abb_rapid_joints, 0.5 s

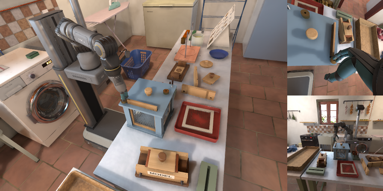R joints 59 50 51 59 -39 80 25, 488 -262 228, -40 35 -85, 64 -56 -53, 50, tips 13 8 105, 20 70 106, 6 71 105. Torso joints 571. Base. Camera 831 -668 659, -37 64 -67, 90 42 -10
MoveAbsJ [58.8,50.3,51.2,59.3,-39.2,80.3,24.8], vmax, fine, tool0;
g_MoveTo 50.4;
Set_thumb [12.5,7.6,104.6];
Set_index [20.5,70.3,105.7];
Set_middle [5.7,70.8,105.2];
Set_torso [571.2];
Set_base [0.0,0.0,0.0];

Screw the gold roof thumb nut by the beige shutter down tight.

MoveAbsJ [56.3,60.5,61.3,45.7,-45.6,89.7,-56.4], vmax, fine, tool0;
g_MoveTo 50.2;
Set_thumb [12.4,8.3,104.6];
Set_index [20.2,70.9,105.4];
Set_middle [5.7,71.6,105.2];
